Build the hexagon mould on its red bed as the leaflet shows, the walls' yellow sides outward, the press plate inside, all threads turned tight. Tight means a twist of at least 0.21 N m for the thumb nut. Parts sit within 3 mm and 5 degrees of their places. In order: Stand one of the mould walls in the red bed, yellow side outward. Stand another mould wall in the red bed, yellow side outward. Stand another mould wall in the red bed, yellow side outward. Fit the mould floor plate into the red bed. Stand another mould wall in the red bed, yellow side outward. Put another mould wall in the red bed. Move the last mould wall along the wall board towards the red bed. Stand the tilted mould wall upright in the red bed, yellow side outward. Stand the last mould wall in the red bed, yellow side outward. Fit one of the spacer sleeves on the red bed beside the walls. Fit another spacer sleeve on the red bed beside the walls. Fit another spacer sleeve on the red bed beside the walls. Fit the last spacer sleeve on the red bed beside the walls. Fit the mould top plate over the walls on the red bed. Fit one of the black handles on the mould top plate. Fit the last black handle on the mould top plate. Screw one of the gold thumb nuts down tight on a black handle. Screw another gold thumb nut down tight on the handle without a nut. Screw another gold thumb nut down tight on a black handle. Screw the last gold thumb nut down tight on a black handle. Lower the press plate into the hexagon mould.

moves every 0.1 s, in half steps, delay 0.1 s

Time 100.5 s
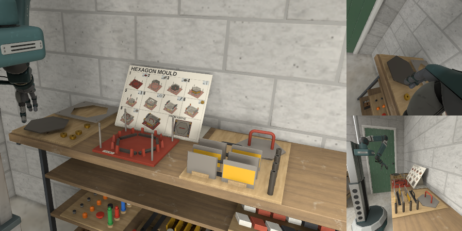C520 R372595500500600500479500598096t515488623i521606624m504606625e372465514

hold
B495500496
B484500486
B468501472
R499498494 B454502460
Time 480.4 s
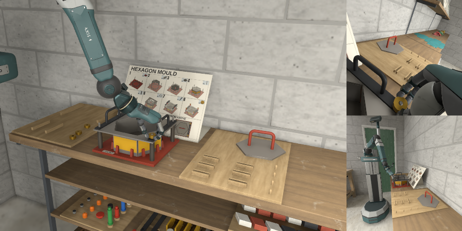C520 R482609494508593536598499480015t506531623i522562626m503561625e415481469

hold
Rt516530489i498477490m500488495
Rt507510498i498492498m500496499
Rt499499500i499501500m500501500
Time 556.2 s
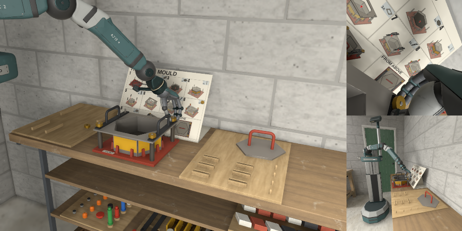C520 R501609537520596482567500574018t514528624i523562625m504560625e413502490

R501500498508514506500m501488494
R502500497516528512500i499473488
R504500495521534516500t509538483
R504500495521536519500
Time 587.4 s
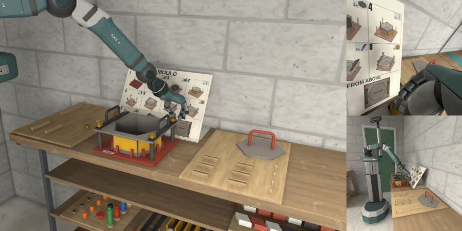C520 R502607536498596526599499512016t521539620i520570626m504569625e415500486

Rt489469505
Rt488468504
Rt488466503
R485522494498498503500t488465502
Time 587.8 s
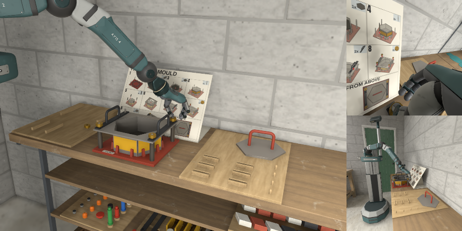C520 R503606537498596527599498512021t519534622i521570626m504570625e415500486

R484522495488486499500t487465502
R482522497478470493500t487464502
R482522497472462491500t486463501
R482526497470462490500t487465500
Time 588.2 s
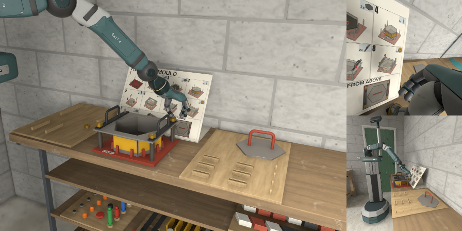C520 R502605537500598517597495525028t516528624i521570626m504570625e415500487

R493520502472462487500t497490500
R498500506474462485500t507517501
R495498506474462485500t509523501
R496498505474462485500t507517500
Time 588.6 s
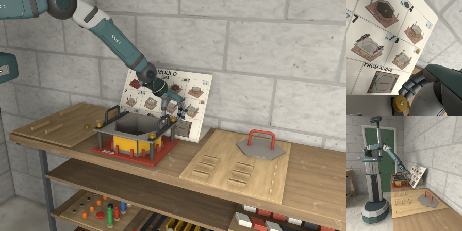C520 R501609536506600498586495551045t510510625i521570626m504571625e414502488

R496502505472462487500
R498500506474464488500t500507499
R499500504484476491500
Rt495508498
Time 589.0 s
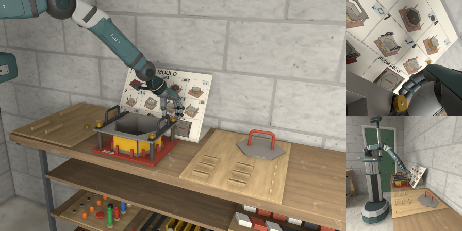C520 R500609537518597483569500572037t520518625i521570626m504571625e413502490

Rt494509498
R504498501500500500500t493509498
R504498501t492510498
Rt491510498
Rt493510499i500494500m500495500
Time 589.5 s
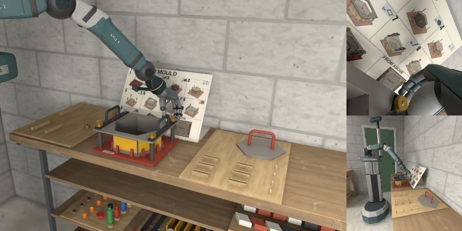C520 R500609537519597482568500573036t520520625i521570626m504571625e413502490

Rt495508500
Rt495507500i500494500m500495500
Rt495509499i500498500m500495500
Rt495511499m500494500
Rm500499500
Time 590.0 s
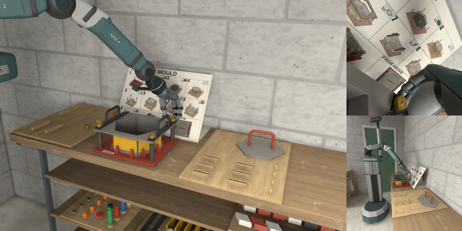C520 R500609537519597483568500573030t520520626i521565626m504565626e413502490

Rt494511498m500500499
Rt494512498
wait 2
Rt494511499
hold
Rt493511498
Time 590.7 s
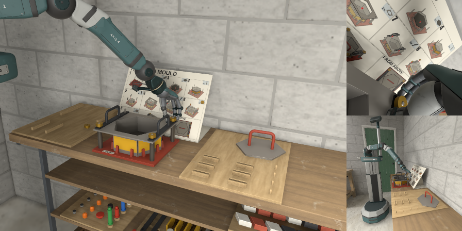C520 R500609537519597482568500573026t522525626i521565626m504565626e413502490

Rt493513498
hold
Rt493513498
R506500499t493513498
Rt493514498
hold
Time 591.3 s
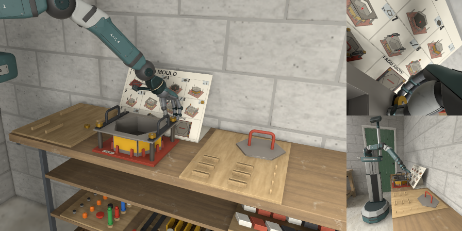C520 R500609537518597482568500573023t523528627i521566626m504566626e413502490

Rt492515498
Rt493517495i499492498m500497499
Rt495532488i499483495m500492497
Rt497543478i499475490m501487495
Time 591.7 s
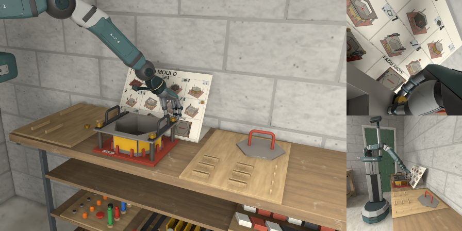C520 R500609537518597482568500573019t523532627i521565626m504566626e413502490

Rt498544476i499474488m501486494
R507498498503504500500t497544477i498474488m501485494
R509498492511516506500t493527484
R511494486520532510500i502478491m500489495
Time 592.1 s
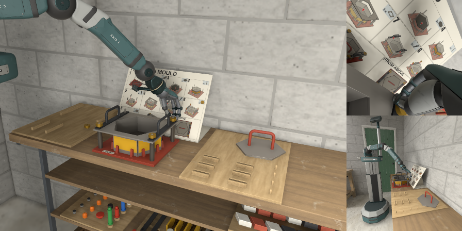C520 R499610538518597483569500573000t526549621i517559624m504562624e413502490

R512494481528540513500t495527483i502479491
R510494480529542515500
R506498482528542516500t494522486m501489496
R505498484528542516500t491523486
